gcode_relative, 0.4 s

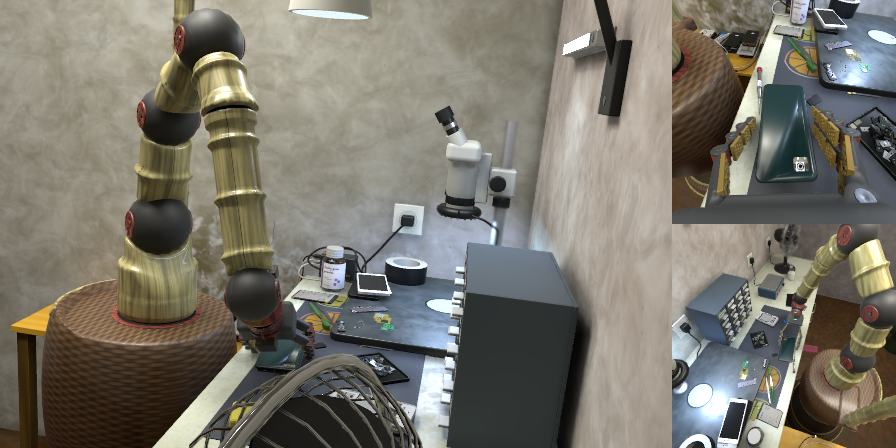R 331 -68 22, -8 78 -62, 97 19 12, 90. Camera 698 -1161 519, -24 95 -22, 96 26 8

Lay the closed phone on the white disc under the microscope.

G91 G1 X-0.4 Y-0.9 Z0.6 A0.0 B0.0 C0.0 S73.2
